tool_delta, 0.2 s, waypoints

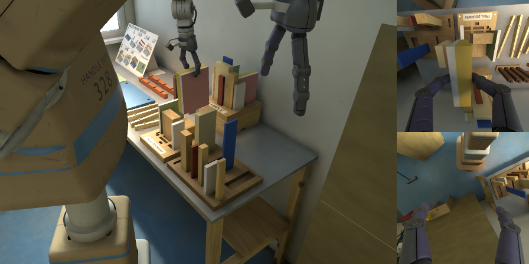R 138 203 456, 0 100 0, -15 0 99, 126, tips 0 -74 146, 0 74 147. L -22 440 1101, 12 99 7, -60 2 80, 30, tips 0 21 145, 0 -26 146. Base. Camera 779, 1 55 84, 100 -1 0

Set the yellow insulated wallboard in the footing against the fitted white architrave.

R500499500 L520522520500500500485t500470485i500544477 B500500500
